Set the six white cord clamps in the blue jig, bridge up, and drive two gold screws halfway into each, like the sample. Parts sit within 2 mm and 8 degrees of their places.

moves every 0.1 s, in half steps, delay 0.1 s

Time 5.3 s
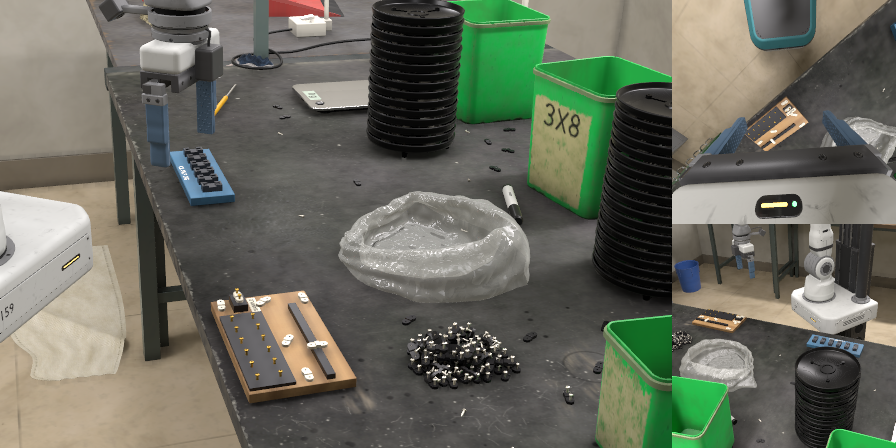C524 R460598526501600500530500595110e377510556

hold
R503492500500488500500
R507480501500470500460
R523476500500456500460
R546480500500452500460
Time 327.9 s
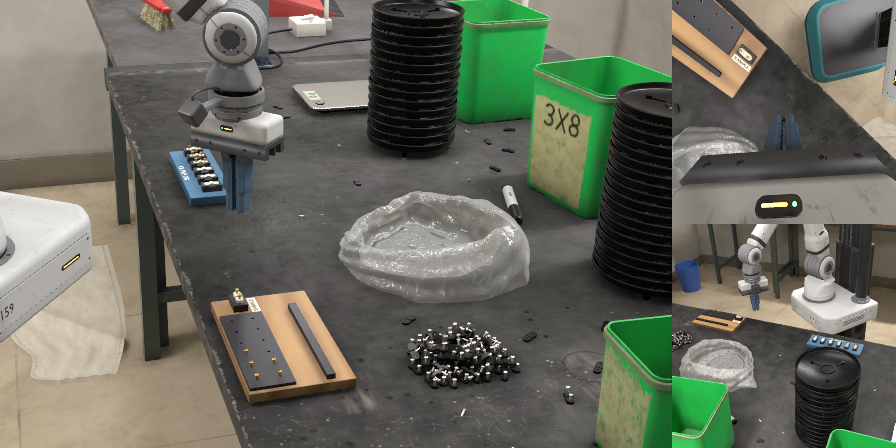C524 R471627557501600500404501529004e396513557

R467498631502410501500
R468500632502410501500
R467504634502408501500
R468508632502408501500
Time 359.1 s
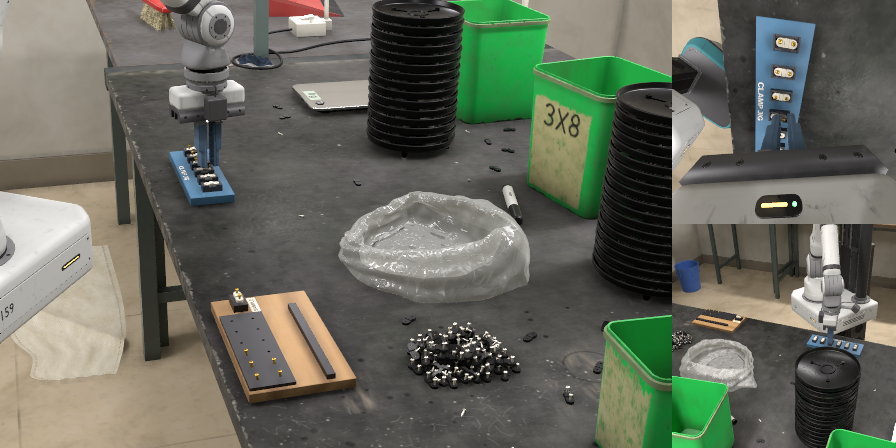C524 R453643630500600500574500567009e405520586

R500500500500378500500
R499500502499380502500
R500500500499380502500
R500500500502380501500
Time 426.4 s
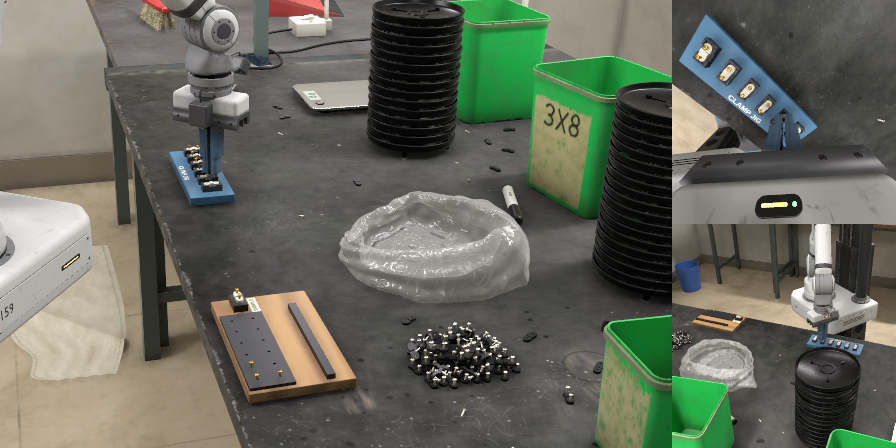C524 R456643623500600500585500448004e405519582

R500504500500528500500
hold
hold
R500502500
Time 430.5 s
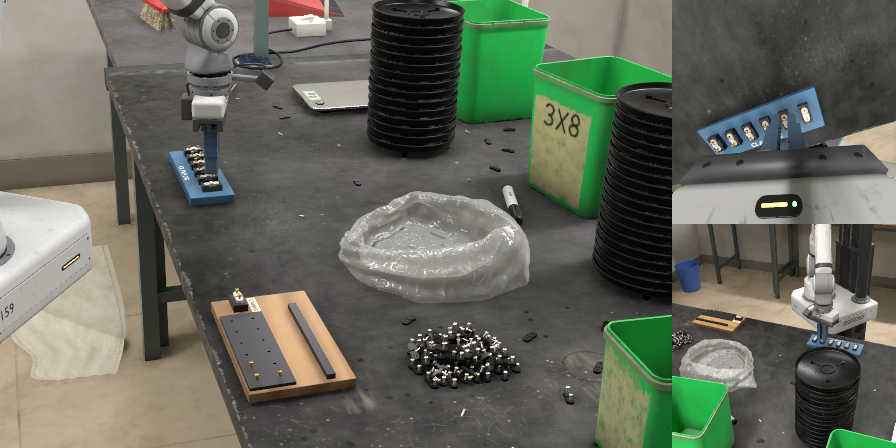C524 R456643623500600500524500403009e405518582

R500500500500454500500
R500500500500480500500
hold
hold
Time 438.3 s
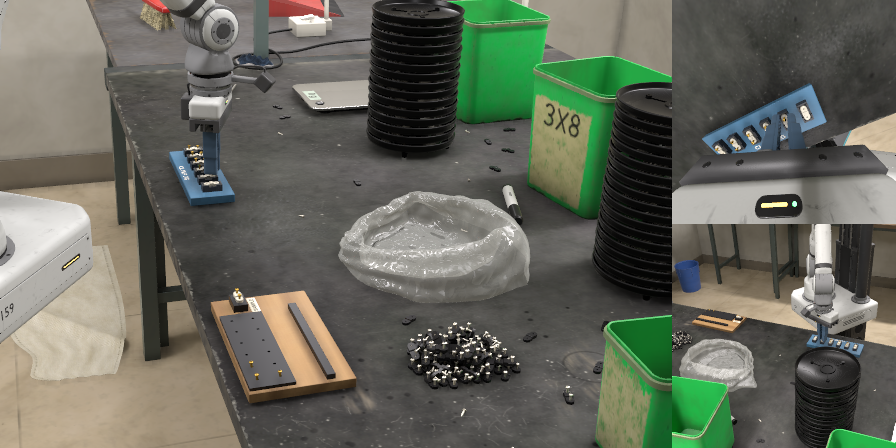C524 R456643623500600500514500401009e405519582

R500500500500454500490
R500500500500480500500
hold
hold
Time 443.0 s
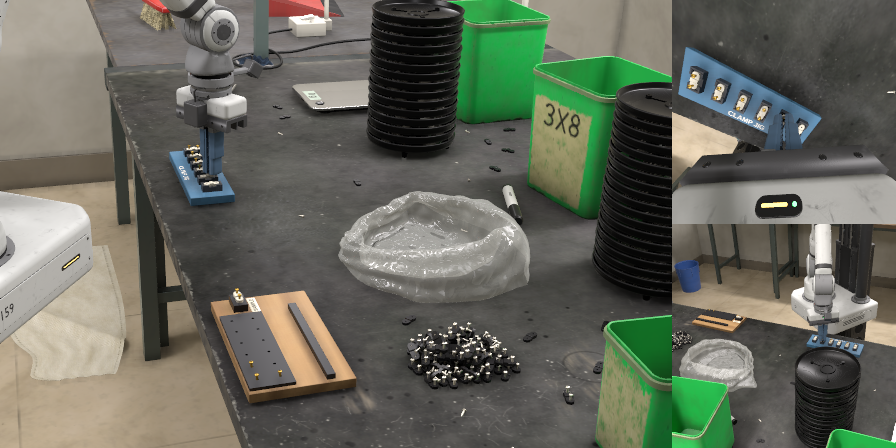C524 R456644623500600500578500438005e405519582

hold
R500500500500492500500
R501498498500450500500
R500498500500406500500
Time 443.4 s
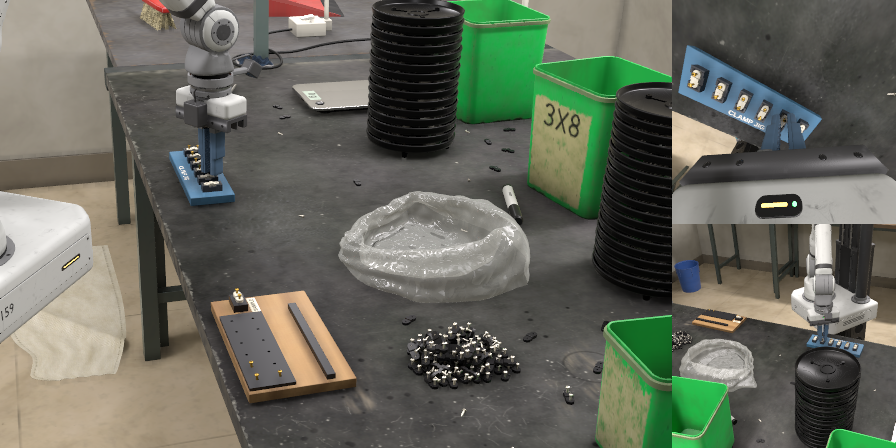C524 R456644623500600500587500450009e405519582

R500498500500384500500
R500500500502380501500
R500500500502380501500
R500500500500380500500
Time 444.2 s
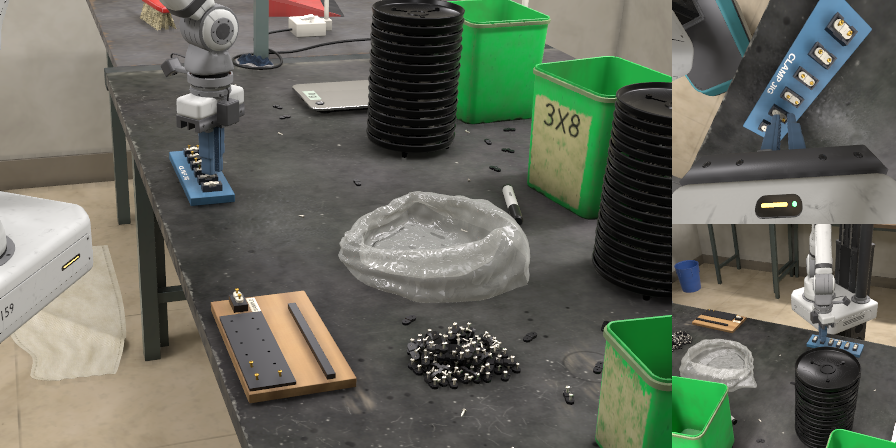C524 R456643623501600500534500594009e405519582

R500500500499380502500
R500500500499380502500
R500500500502380501500
R500498500502380501500
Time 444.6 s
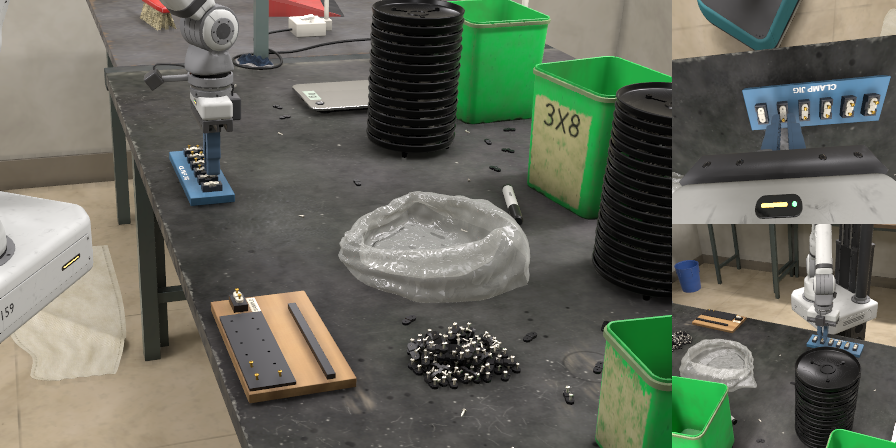C524 R456643623500600500450500586009e405519582

R500500500500378500500
R500500500500378500500
R500500500500380500500
R500500500500380500500
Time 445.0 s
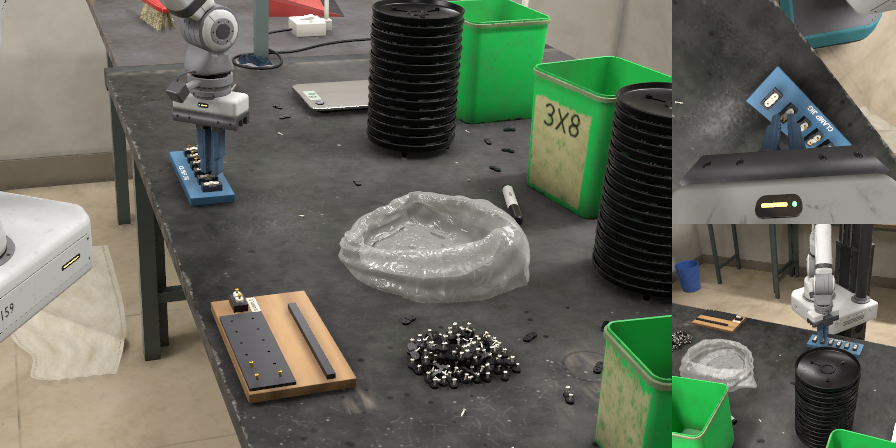C524 R456643623500600500401500516009e405519582

R500500500500380500500
R500500500500380500500
R500498500500378500500
R500500500500378500500
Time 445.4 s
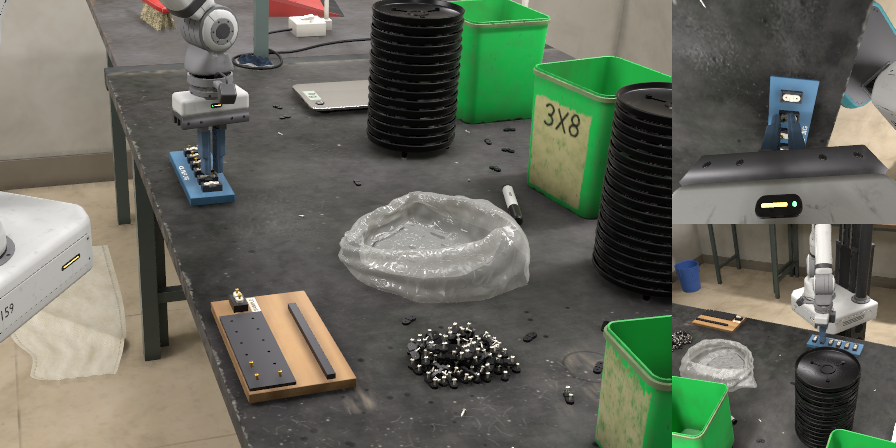C524 R456643623500600500425500434009e405519582

R500500500500380500500
R500500500500380500500
R500500500500380500500
R500500500502386501500
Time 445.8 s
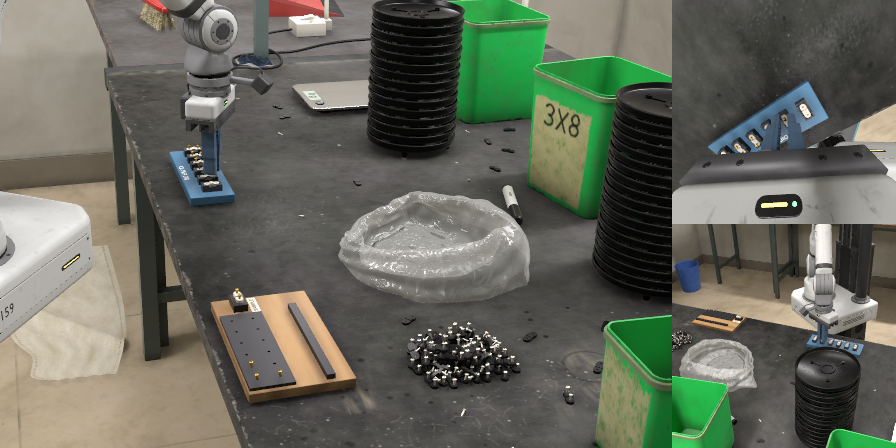C524 R456643623501600500503500400009e405519582

R500500500499416502500
R500500500500452500491
R500500500500480500500
hold
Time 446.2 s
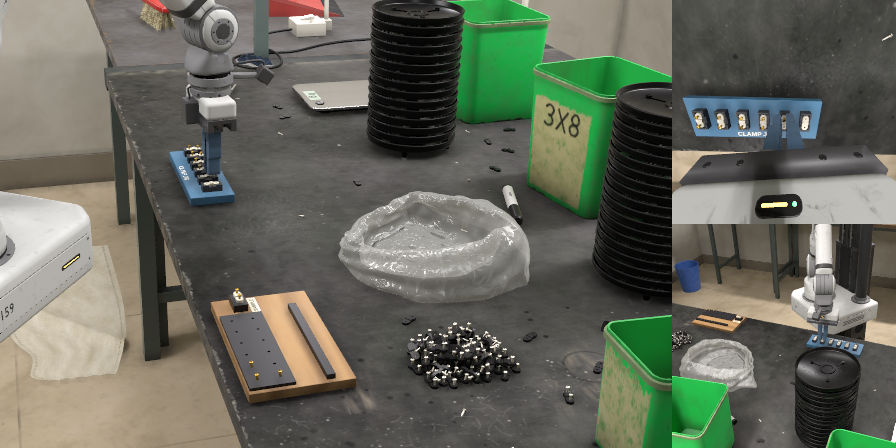C524 R456643623500600500544500410004e405519582

hold
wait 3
R500502500
R500504500500508500500
R500504500500546500500
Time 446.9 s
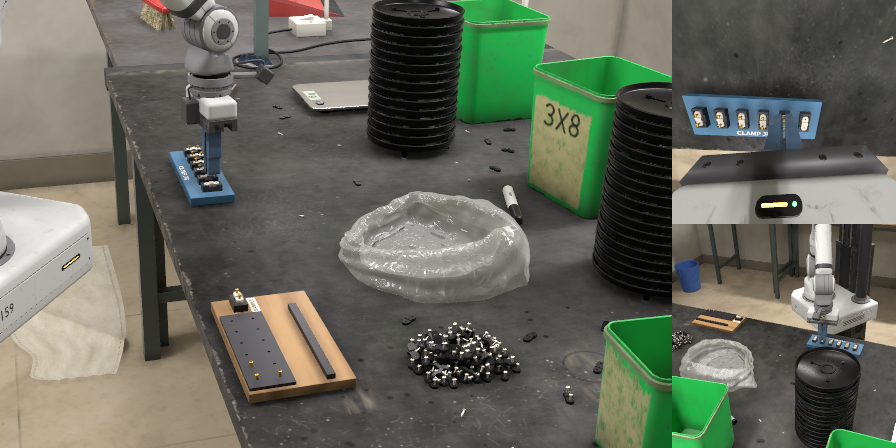C524 R456644623500600500544500410003e405519582

R500504500500588500500
R498504499500610500500
R498504499500614500500
R500504500500616500500
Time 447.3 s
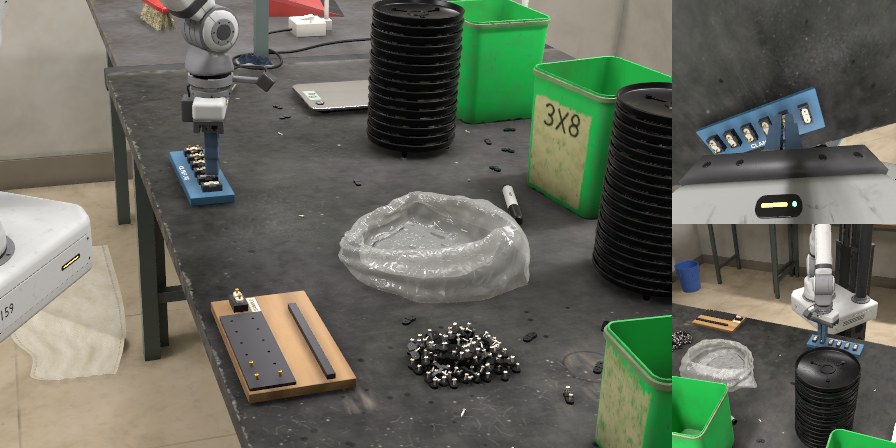C524 R456644623500600500483500401003e405519582

R500504500500616500500
R500504500498616499500
R500504500499616502500
R499504502500616500500
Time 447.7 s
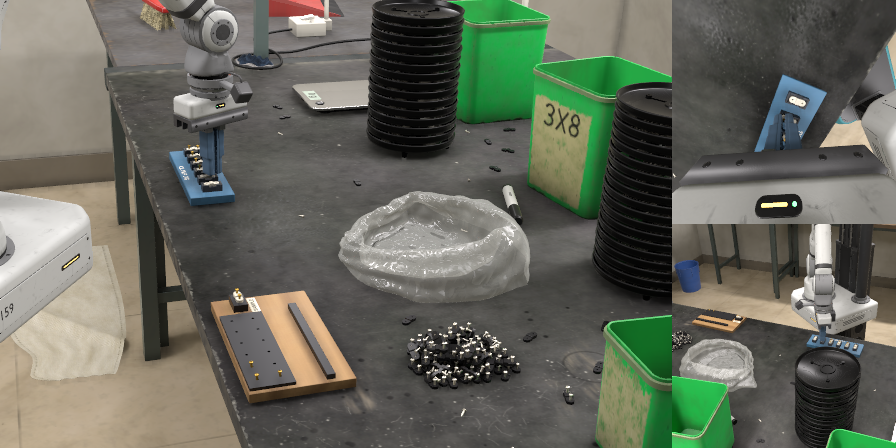C524 R456644623501600500416501446003e405519582

R499504502500616500500
R499504502500616500500
R499504502500616500500
R499504502500616500500
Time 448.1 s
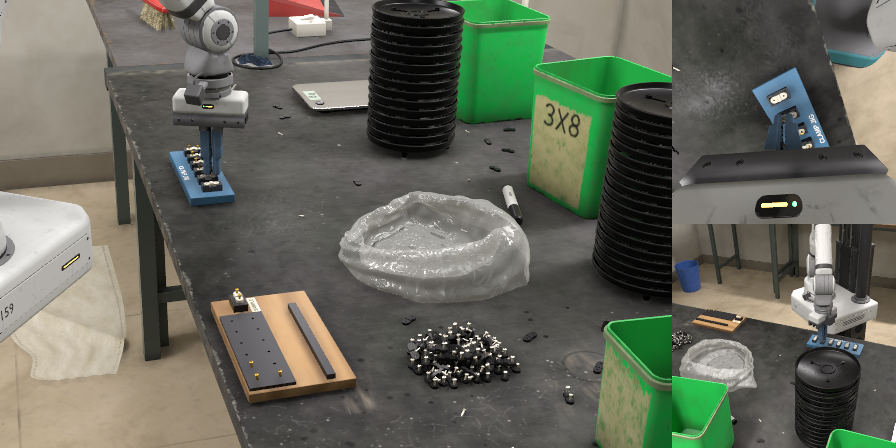C524 R456644623501600500404501527003e405519582

R499504502500614500500
R499504502502614501500
R499504502500616500500
R499504502500616500500
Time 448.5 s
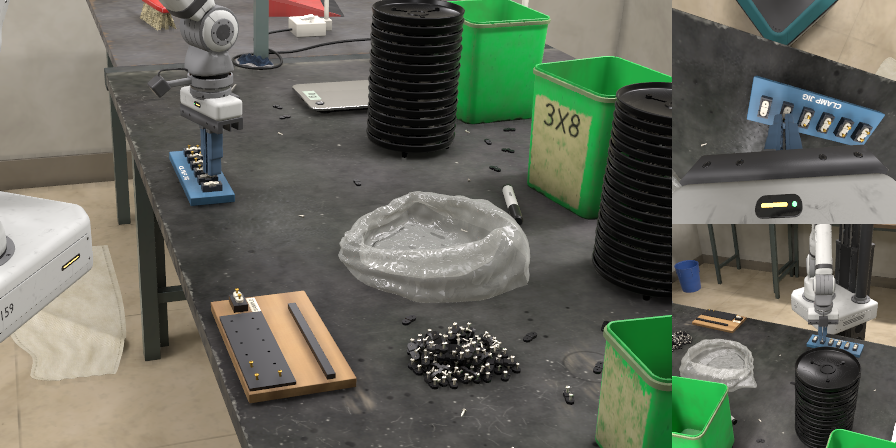C524 R456644623500600500455500589003e405519582

R499504502500616500500
R499504502501616498500
R500504500501616498500
R500504500500616500500
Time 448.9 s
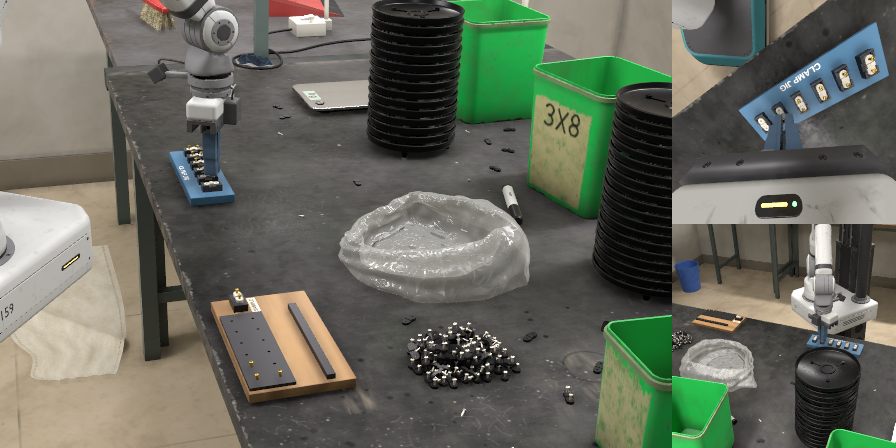C524 R456644623500600500536500593004e405519582

R500504500500616500500
R499504502500616500500
R499504502501616498500
R500504500500616500500
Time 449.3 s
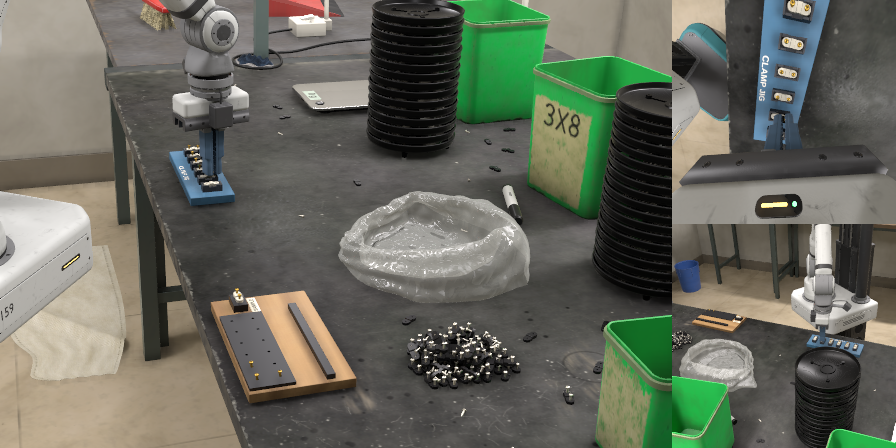C524 R456644623500600500593500536004e405519582

R500504500500616500500
R500504500500616500500
R499504502498608499500
R499504502498570499500
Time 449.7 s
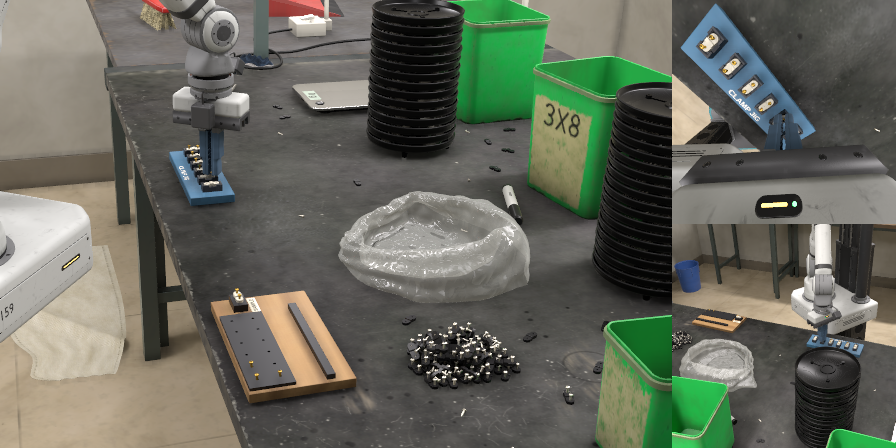C524 R456644623500600500590500455004e405519582

hold
hold
hold
R500502500
R500500500502500501510
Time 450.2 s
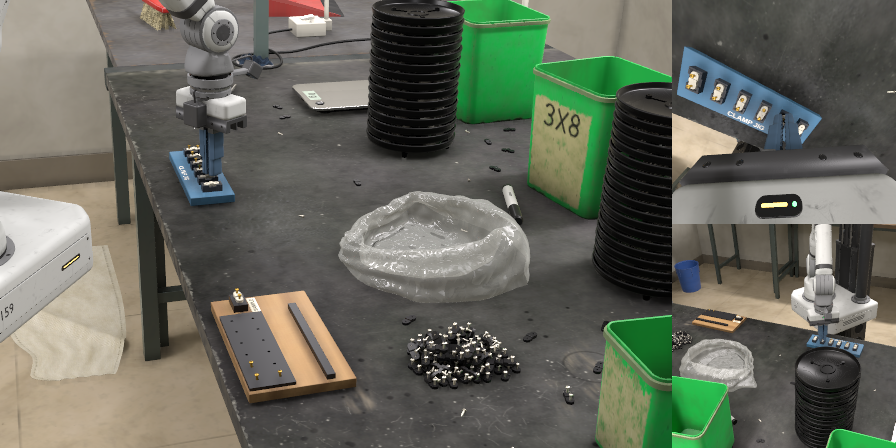C524 R456644623500600499579499438004e405519582

R500500500502500501506
hold
hold
R500500500500494500500
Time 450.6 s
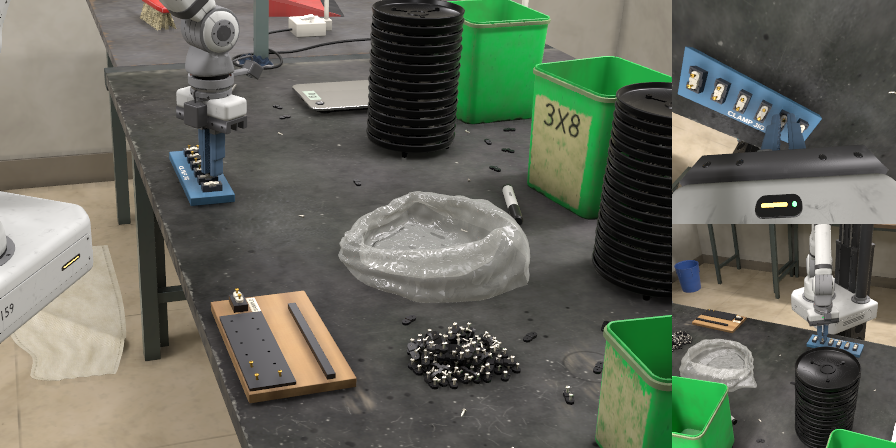C524 R456644623500600500579500438009e405519582

R500498500500452500500
R500496500500406500500
R500496500500384500500
R500498500500380500500
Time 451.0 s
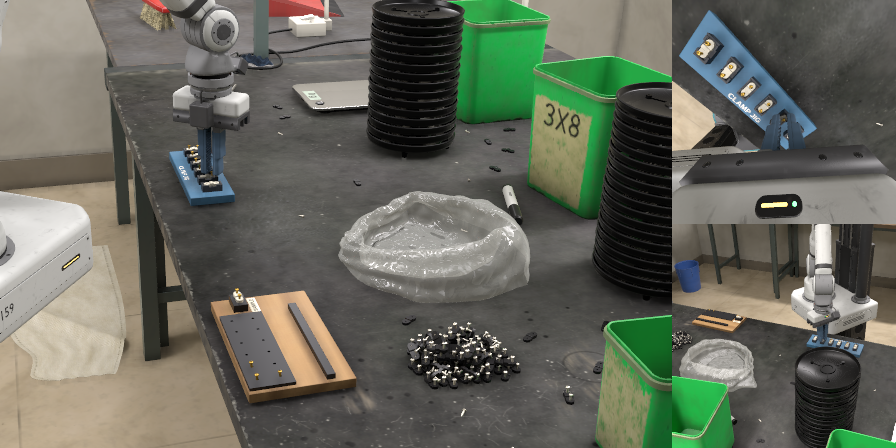C524 R456643623500600500599500489009e405519582

R500500500502380501500
R500500500502380501500
R500500500500378500500
R500500500500378500500
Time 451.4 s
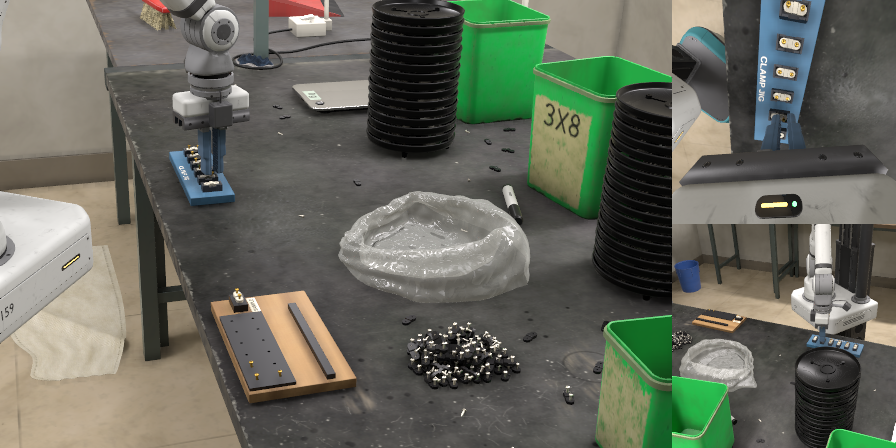C524 R456643623500600500571500570009e405519582

R500500500500380500500
R500500500500380500500
R499500502500378500500
R500500500500378503500
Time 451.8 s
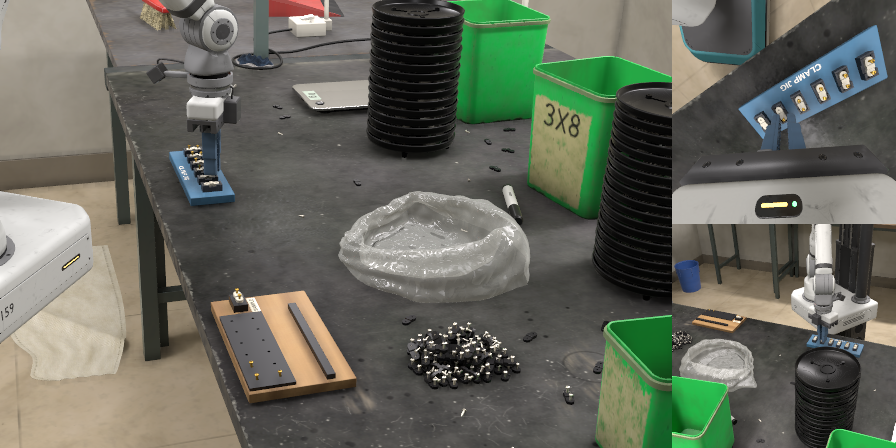C524 R456643623501600500491500600009e405519582

R500500500500380503500
R500500500500380500500
R500500500500380500500
R500500500500380500500
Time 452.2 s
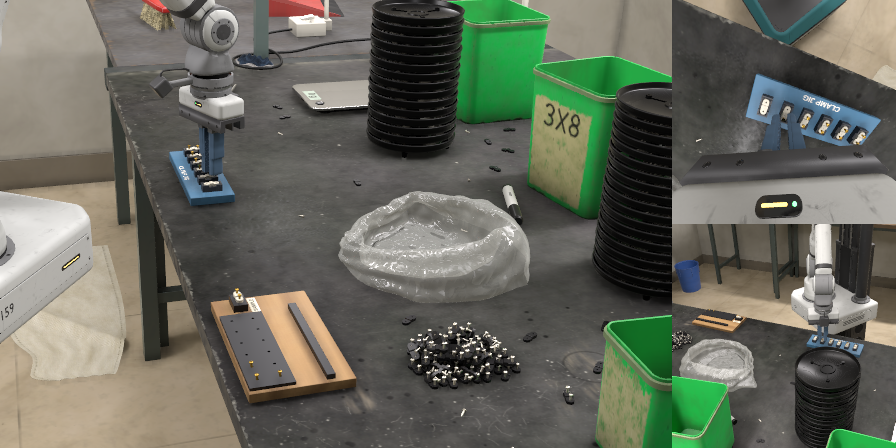C524 R456643623500600500417500556009e405519582

R500500500500378500500
R498498499500378500500
R500498500502380501500
R500500500502380501500
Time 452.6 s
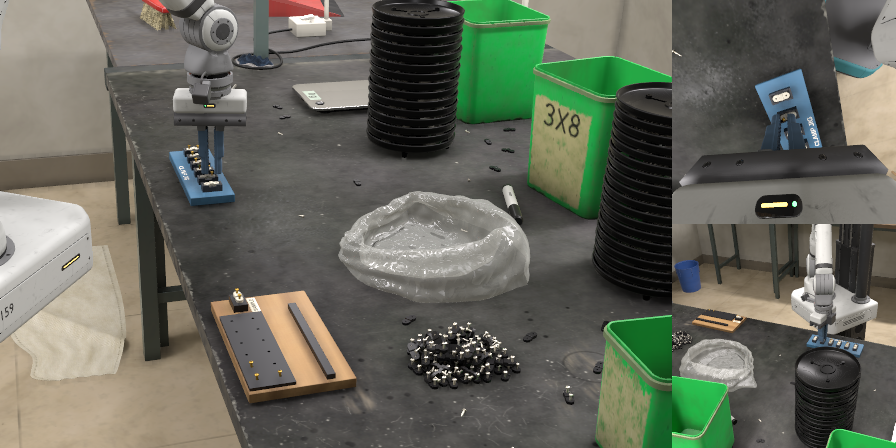C524 R456643623500600500404500472009e405519582

R500500500500380500500
R500500500500378500500
R500500500500378500500
R500500500500380500500
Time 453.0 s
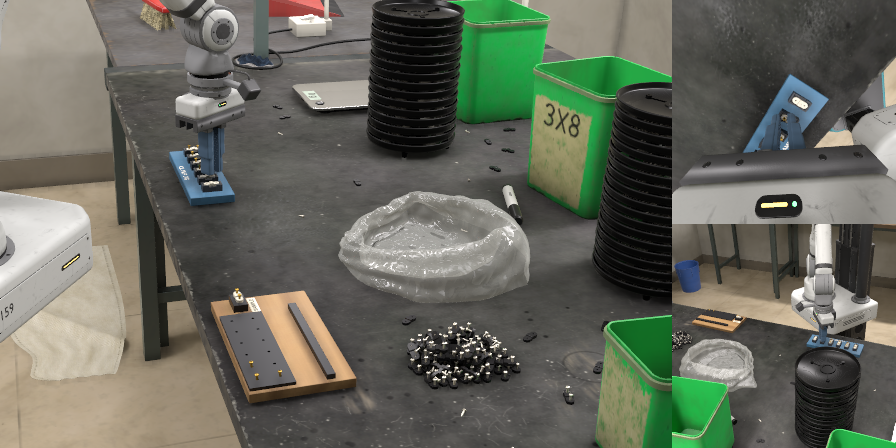C524 R456644623500600500461500408009e405519582

R500500500500380500500
R500500500502386501500
R500502500502416501500
R500500500500452500491
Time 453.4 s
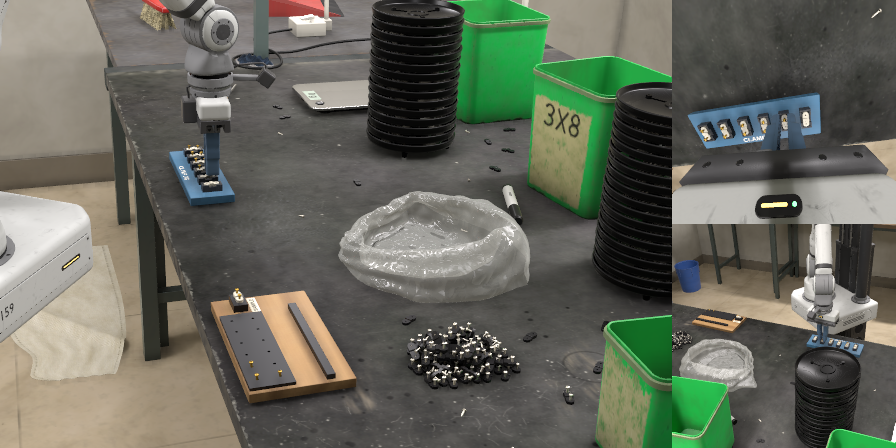C524 R456644623500600500536500407009e405519582

R500500500500480500500
hold
hold
hold
